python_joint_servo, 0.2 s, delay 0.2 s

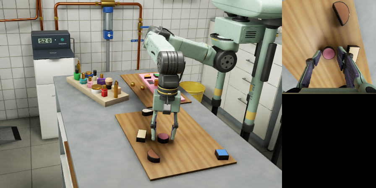R joints 3 107 -91 82 -73 91 14, 670 364 37, 0 0 -100, 91 -41 0, 50. Torso joints 578. Base. Camera 1038 1103 545, -32 -85 -41, -94 33 5
arm.servo_j([0.052, 1.875, -1.589, 1.437, -1.266, 1.595, 0.237])
arm.gripper.move(0.050)
torso.move(0.578)
base.move(0.000, 0.000, 0.000)

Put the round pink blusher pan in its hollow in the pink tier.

arm.servo_j([0.052, 1.873, -1.591, 1.437, -1.268, 1.593, 0.237])
arm.gripper.move(0.028)
